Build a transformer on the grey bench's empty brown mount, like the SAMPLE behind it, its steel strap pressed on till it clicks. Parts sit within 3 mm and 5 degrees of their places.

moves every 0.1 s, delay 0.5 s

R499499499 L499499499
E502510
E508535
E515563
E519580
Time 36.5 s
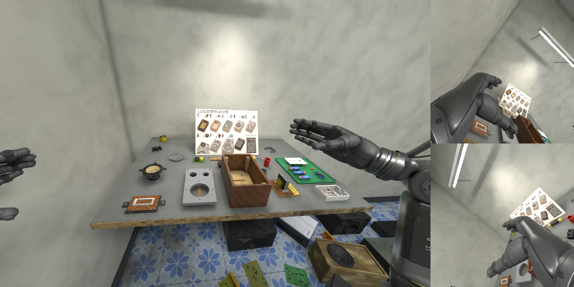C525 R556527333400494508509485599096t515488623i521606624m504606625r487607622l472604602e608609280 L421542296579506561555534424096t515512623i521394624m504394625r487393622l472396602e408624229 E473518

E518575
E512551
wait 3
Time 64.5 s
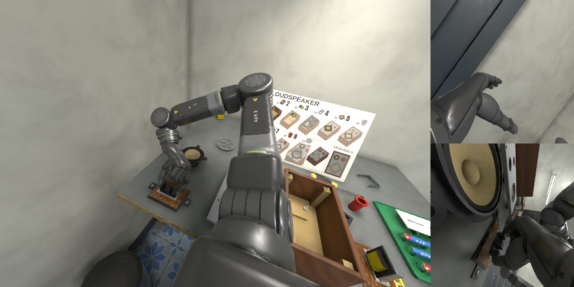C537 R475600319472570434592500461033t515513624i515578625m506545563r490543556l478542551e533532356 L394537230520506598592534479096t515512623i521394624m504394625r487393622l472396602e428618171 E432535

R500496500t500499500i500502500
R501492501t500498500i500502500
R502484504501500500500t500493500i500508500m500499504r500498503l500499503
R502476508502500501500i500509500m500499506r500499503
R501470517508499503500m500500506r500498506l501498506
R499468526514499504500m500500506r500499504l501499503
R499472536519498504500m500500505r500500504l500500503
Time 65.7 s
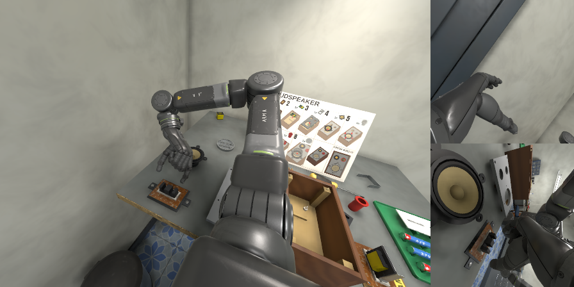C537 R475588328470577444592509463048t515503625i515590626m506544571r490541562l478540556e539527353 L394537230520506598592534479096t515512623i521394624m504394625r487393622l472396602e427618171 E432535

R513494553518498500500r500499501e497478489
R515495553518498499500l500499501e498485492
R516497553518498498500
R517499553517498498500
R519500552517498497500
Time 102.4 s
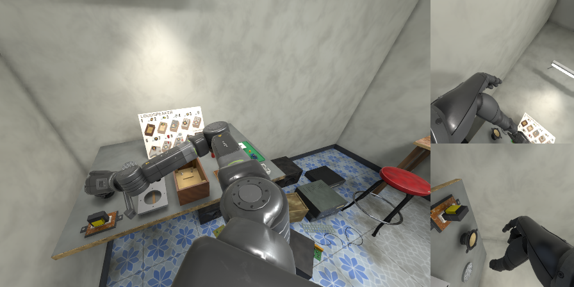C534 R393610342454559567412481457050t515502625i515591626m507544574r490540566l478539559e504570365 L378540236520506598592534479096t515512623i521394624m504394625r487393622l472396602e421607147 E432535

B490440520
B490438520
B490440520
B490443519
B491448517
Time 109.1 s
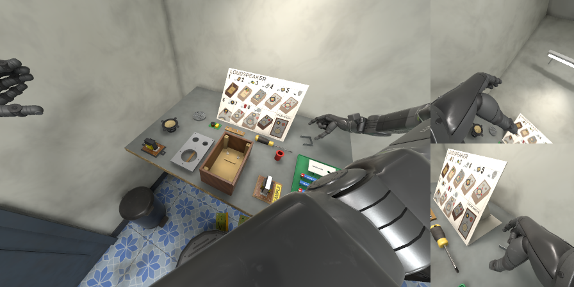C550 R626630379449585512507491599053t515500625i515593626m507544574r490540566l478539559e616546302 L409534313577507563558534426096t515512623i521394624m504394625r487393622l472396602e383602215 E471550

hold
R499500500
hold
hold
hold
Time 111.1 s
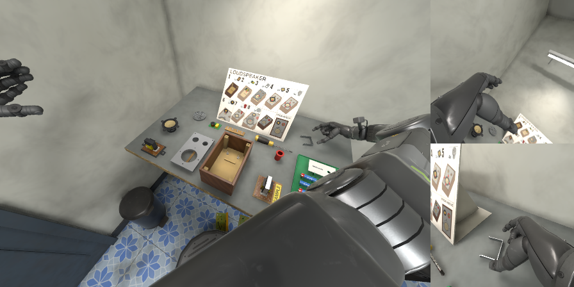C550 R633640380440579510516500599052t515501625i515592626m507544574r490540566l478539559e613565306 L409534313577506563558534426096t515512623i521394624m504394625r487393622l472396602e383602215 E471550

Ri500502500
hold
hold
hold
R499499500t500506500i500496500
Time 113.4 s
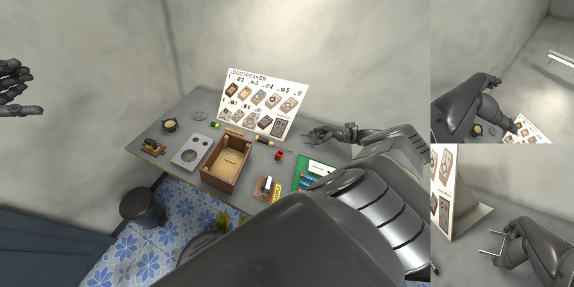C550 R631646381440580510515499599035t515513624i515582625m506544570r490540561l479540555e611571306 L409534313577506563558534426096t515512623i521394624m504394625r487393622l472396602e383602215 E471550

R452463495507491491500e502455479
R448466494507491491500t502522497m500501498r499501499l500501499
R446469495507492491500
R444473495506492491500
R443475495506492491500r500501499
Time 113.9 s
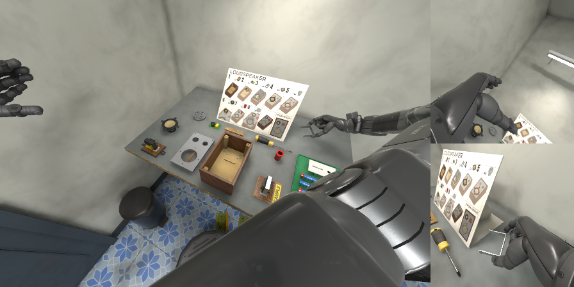C550 R619628380448585510503490599035t515513625i515582625m506544565r490541558l479540552e616543302 L409534313577506563558534426096t515512623i521394624m504394625r487393622l472396602e383602215 E471550

R442477495506492491500
R442480495507493491500
R442482495507493491500
R441484495506493491500
R440486495506494491500
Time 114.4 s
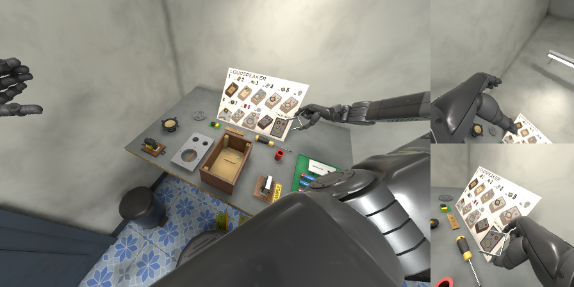C550 R594613378461591514487479597035t515513625i515582625m506545563r490542557l478542551e616524292 L409534313577506563558534426096t515512623i521394624m504394625r487393622l472396602e383601215 E471550

R439488495506494491500
R439489495507494491500
R440491496506494490500
R439492496506494490500
R440495495506494490500
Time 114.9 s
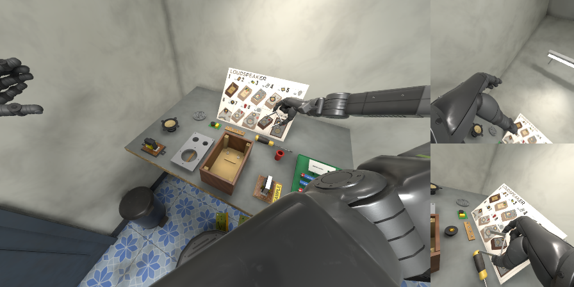C550 R566604376474594521471472592035t515513625i515582625m506545563r490542556l478542551e618523287 L410534313577507563558534426096t515512623i521394624m504394625r487393622l472396602e383601216 E471550

R439496495507494490500
R439497495506495490500
R440498496506495490500
R440499495506495490500
R439501495506495490500
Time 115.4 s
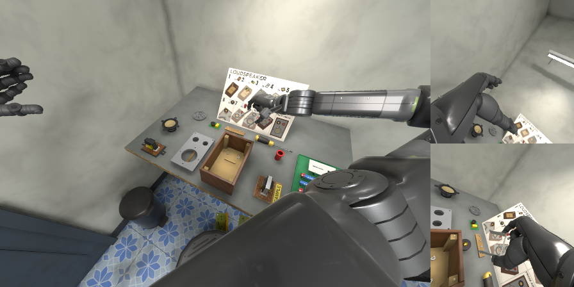C550 R537600374487595529457468585035t515513625i515582625m506545563r490542556l478542551e618536297 L410534313577506563558534426096t515512623i521394624m504394625r487393622l472396602e383601215 E471550

R438502494506495490500
R438503494506494489500
R439504494506494489500
R440505494506494489500e432515520
R441506494506495490500e434507516
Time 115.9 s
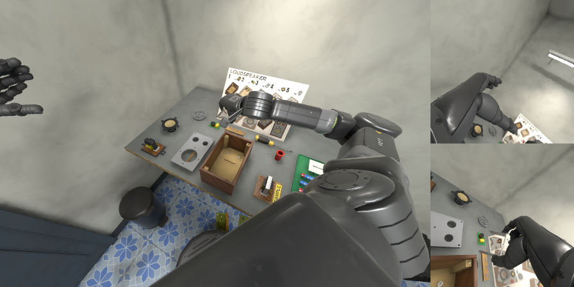C550 R508599372500592538444468577035t515513625i515582625m506545563r490542556l478542551e602571318 L410534313577507564558534426096t515512623i521394624m504394625r487393622l472396602e383601215 E471550

R441507494505495490500
R441509494505494489500
R442510494506494489500
R443512495506494489500
R443513495506494489500
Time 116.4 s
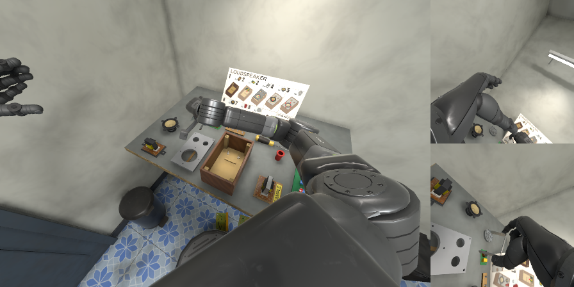C550 R476601370515586549431474567035t515513625i515582625m506545563r490542556l478542551e561588334 L410534313577506564558534426096t515512623i521394624m504394625r487393622l472396602e383601215 E471550

R443515495506494488500e442492491
R443517495506494488500e442490487
R445520495506494488500
R449523496505493488500
R455525496505493488500e451490477
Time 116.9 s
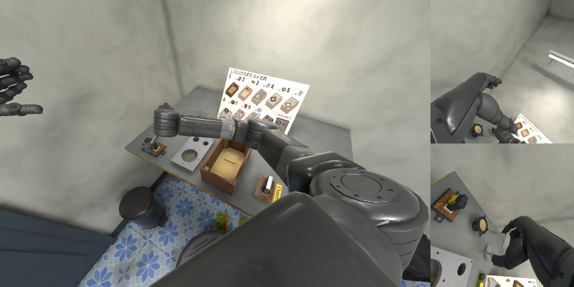C550 R450606368525578557421482559035t515513625i515582625m506545563r490542556l478542551e537589335 L410534313577506563558534426096t515512623i521394624m504394625r487393622l472396602e384601215 E471550

R468523497504495491500e462487482
R481519499502497496500e475490488
R491514500500499499500e486493493
R497508501e492495496
R500503500e497497498
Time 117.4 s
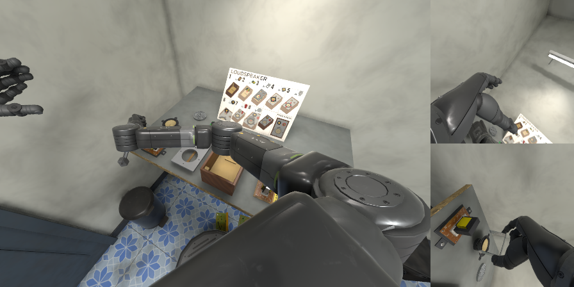C550 R420617366535564568412497548035t515513625i515582625m506545563r490542556l478542551e503584325 L410534313577506563558534426096t515512623i521394624m504394625r487393622l472396602e384601215 E471550

hold
hold
hold
hold
hold
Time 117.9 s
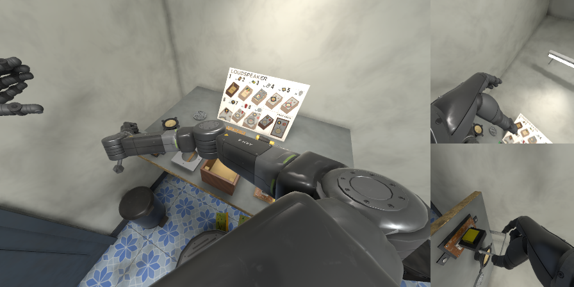C550 R414623366537561571411500546035t515513625i515582625m506545563r490542556l478542551e496580321 L410534313577506563558534426096t515512623i521394624m504394625r487393622l472396602e384601215 E471550

hold
R504499500
hold
R504499500
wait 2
Rt503522496r500501500
hold
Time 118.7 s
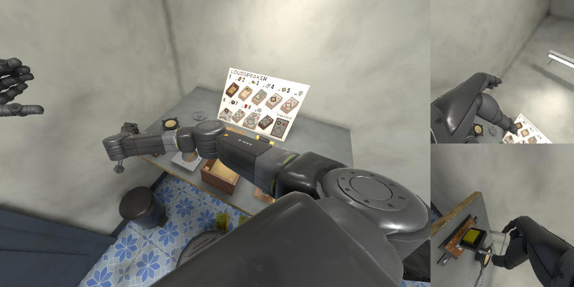C550 R415623366537561570411500546035t515513625i515582625m506545563r490542556l478542551e497580322 L410534313577506563558534426096t515512623i521394624m504394625r487393622l472396602e384601215 E471550

R501499500499500500500
R502500501499499499500
R502502501499499499500t500521497
R503504502499499499500
R502508501
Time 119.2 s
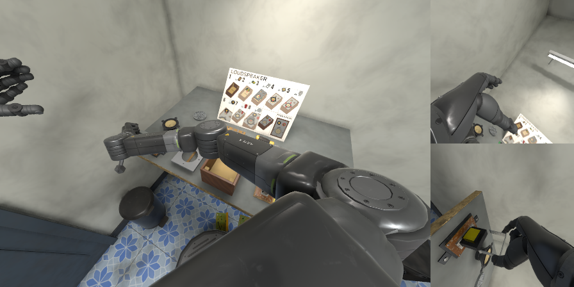C550 R415624366537561570411500546035t516513625i515582625m506545563r490542556l478542551e497580322 L410534313577506563558534426096t515512623i521394624m504394625r487393622l472396602e384601215 E471550

R502512500
R501516499
R501517499
R502518500
R502516499
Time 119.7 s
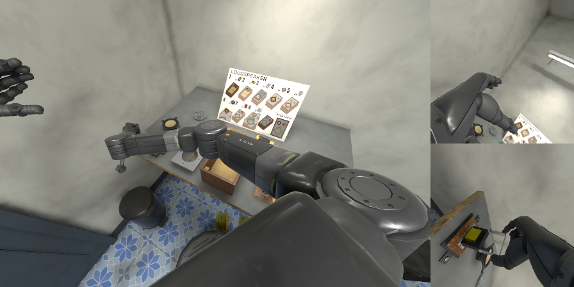C550 R415625367537562570411502545035t516513625i515582625m506545563r490543556l478542551e497581322 L410534313577506563558534426096t515512623i521394624m504394625r487393622l472396602e384601215 E471550

R502513500
R501509499
R501506499
R502503499
R502501500
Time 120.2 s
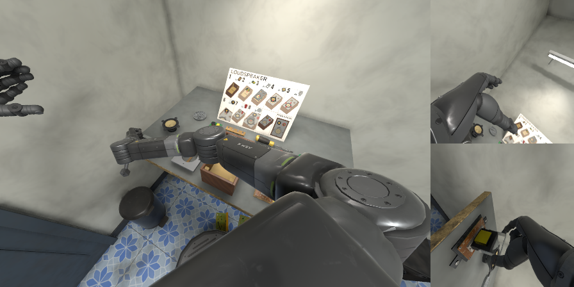C550 R415633367537562570411502545035t516513625i515582625m506545563r490543556l478542551e497584319 L410534313577506563558534426096t515512623i521394624m504394625r487393622l472396602e384601215 E471550

hold
hold
Rt500516498i502484499
R502501500t500505500i501495500
Rt500499500i500501500
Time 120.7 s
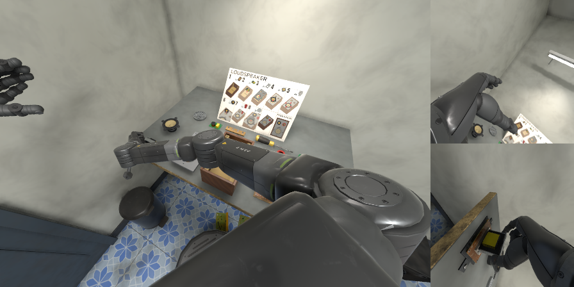C550 R415638367537562570411502545035t516513625i515582625m506545563r490543556l478542551e496586317 L410534313577506563558534426096t515512623i521394624m504394625r487393622l472396602e384601215 E471550

Rt501499500i500501500
Rt501499500i500502500
Rt501498500i500502500
R501496499t500494500i500505500m500500502r500499501l500499501
R500492498t500489500i501510500m500499506r500500503
R499484496499500501500i501508500r500499504l501498505
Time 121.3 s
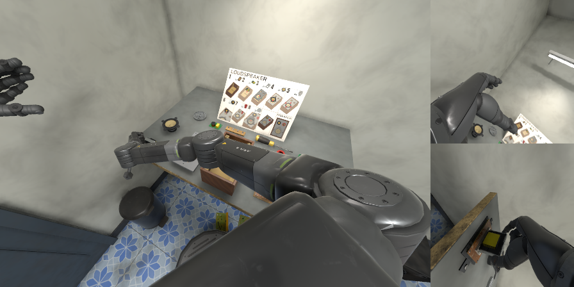C550 R415638367537562570411502545038t515511625i514583625m506545563r490543556l478542551e496586317 L410534313577506563558534426096t515512623i521394624m504394625r487393622l472396602e384601216 E471550

R499479495498500502500m500500506l501499504
R500481495496500507500t500498500m500500506r500497504l501498504
R501487497493500513500r500498504l500499504e515497515
R503491499490501516500e519496517
R503492501489501516500m500500501r500500502l500501503e520498515
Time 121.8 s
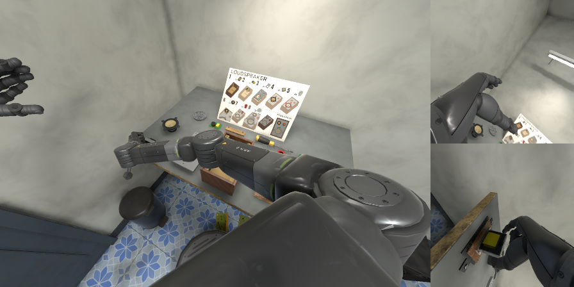C550 R415637367537562570411502545047t515505625i514590626m506544565r490542557l478541552e496586317 L410534313577506563558534426096t515512623i521394624m504394625r487393622l472396602e384601215 E471550

R503493501489500516500r500500502e521502513
R504495501489500516500e522505511
R504494501489500516500
R504494502489500516500
R505495503489499516500
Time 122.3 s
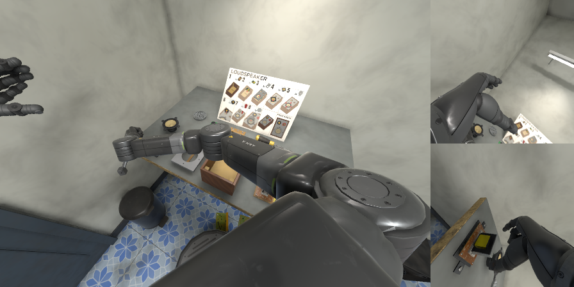C550 R414630365525574562412491546055t515499625i515594625m506544574r490540564l478539559e504584325 L410534313577506563558534426096t515512623i521394624m504394625r487393622l472396602e384601216 E471550

R505494504488499515500
R506493505488500515500
R506492505487500514500
R507492506487499514500
R506491507487499513500
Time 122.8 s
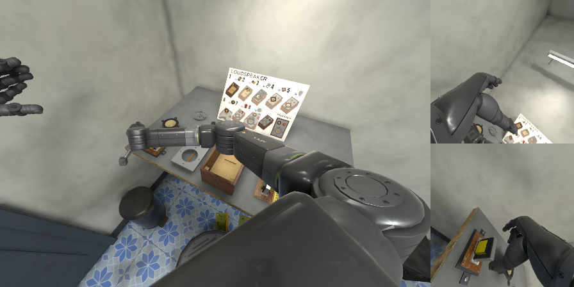C550 R415628365502589546416477549055t515499625i515594625m506544574r490540566l479539560e515587330 L410534313577506563558534426096t515512623i521394624m504394625r487393622l472396602e384601215 E471550

R507493508487500511500
R506494508488500509500e512497505
R505498505492500506500
R503500502496500504500
R501501500
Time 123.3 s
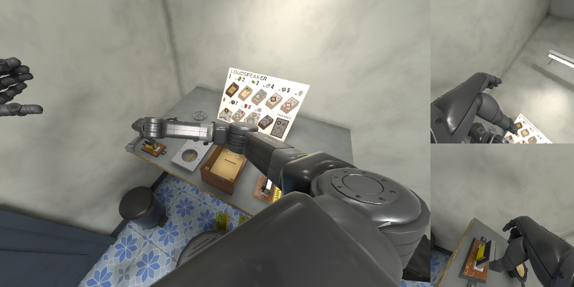C550 R416626367479594526422468554055t515499625i515594625m506544574r490540566l479539560e525590332 L410534313577506563558534426096t515512623i521394624m504394625r487393622l472396602e384601215 E471550

hold
hold
hold
hold
Rt516509501i501509498m500500506r500500502
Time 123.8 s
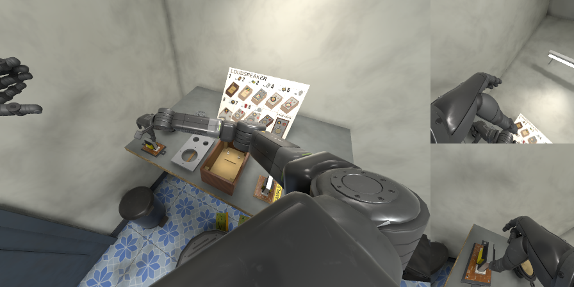C550 R417624369469594513426467559055t515499625i515594625m506544574r490540566l479539560e528589333 L410534313577506563558534426096t515512623i521394624m504394625r487393622l472396602e384601215 E471550

Rt545535494i504524492m498510532r499500516l500499506
Rt555561477i508536483m497553550r496526548l497506527
Rt535577459i510537475m498597527r493577546l487541543
Rt498572455i507525480m500596492r493597515l479575522
Rr496572486l484573496
Rt482521487m501511492l494535489
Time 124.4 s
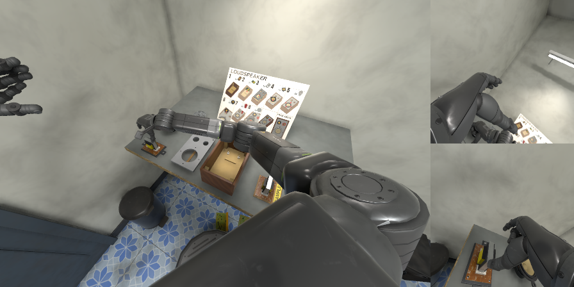C550 R417625369468594512426467559049t536510626i516605623m506544586r490539571l479539562e528589333 L410534313577506563558534426096t515512623i521394624m504394625r487393622l472396602e384601215 E471550

Rt495500502i497490510m500493506r500509492l498509493
Rt496487510i491461527m499453521r501481512l500494505
Rt490472514i490430529m500412500r504433515l508462513
Rt478461508i495425516m502412467r507406482l517430494
Rt468456496i500445501m503447453r506429449l517436467
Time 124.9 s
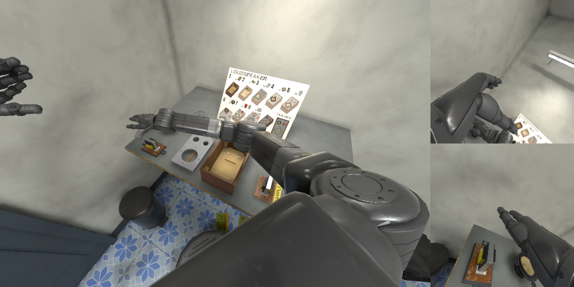C550 R417624369468594512426467559031t563601575i526643598m504651605r482636605l459614593e528589333 L410534313577506563558534426096t515512623i521394624m504394625r487393622l472396602e384601215 E471550

Rt477469494l505464460
Rt486483497l504493475
Rt493495498i500497499m500499494r500500494l503500490
R502500499t498499498i500497499r500500498l501500495
R502503499t498498499i500498499
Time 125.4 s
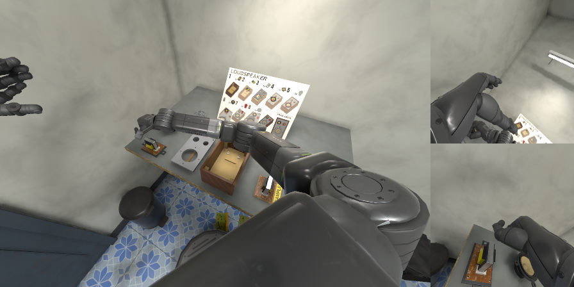C550 R417625369468594512426467559000t536562586i517558627m505547589r489544589l472547587e528589333 L410534313577506563558534426096t515512623i521394624m504394625r487393622l472396602e384601215 E471550

R501507499t499499499i500499500l501500499
R501513499
R501517498501500499500
R501516499
R501512499
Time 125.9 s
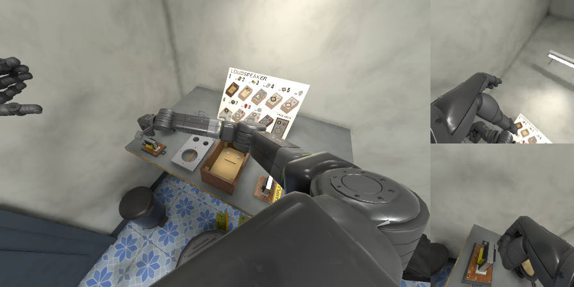C550 R417625369468594512426467559000t522544581i517548624m506543575r490540566l477539560e528590333 L410534313577506563558534426096t515512623i521394624m504394625r487393622l472396602e384601215 E471550

R501508499
R501505499
R502506500
R502508500
R502510500
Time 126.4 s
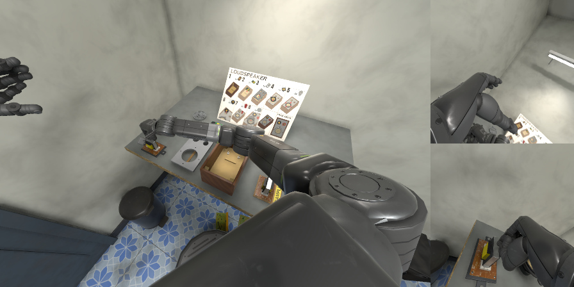C550 R417632369469594513426468559000t521544581i517548625m506543575r490540566l478539560e527593331 L410534313577506563558534426096t515512623i521394624m504394625r487393622l472396602e384601215 E471550

R502512500
R502514500499500499500
R502516500
R502517500
R502518500
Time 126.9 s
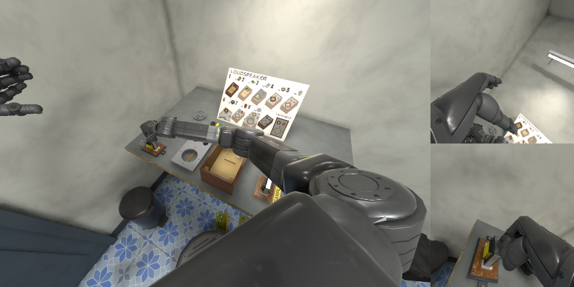C550 R416633369468594514426466558000t521544581i517548624m506543575r490540566l478539560e527594331 L410534313577506563558534426096t515512623i521394624m504394625r487393622l472396602e383601216 E471550

R502518500
hold
hold
R502520500
R502522500i500501500
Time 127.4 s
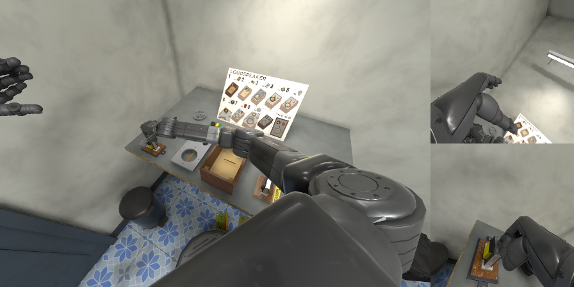C550 R416633370466593514426465558000t521544581i517548624m506543575r490540566l478539560e526594331 L410533313577506563558534426096t515512623i521394624m504394625r487393622l472396602e383601216 E471550

R502524499
R502525499i500501500
R502526499i500503501
Ri499504501
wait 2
R500523499i500499500
R500520498i499505502
